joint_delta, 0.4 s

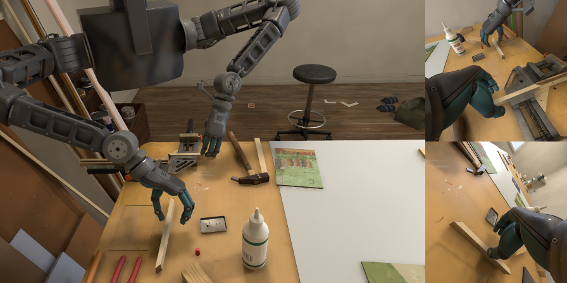R joints 100 40 -119 101 -113 29 -173, 593 -104 953, 31 -15 -94, 44 90 0, 41, tips 15 19 124, 21 75 125, 4 75 125, -12 76 122. L joints -57 132 37 135 62 -27 78, 373 93 968, -28 -24 -93, -88 45 15, 42, tips 15 -18 124, 21 -75 125, 4 -75 125, -12 -76 122. Torso joints 378. Camera 1089 -215 1520, -75 35 -56, 45 89 -4

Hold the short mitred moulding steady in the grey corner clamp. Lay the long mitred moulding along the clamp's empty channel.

R543485436483514453504491t500504500i500495500m500495500r500495500 L481500504493478500510490t500495500i500505500m500505500r500505500
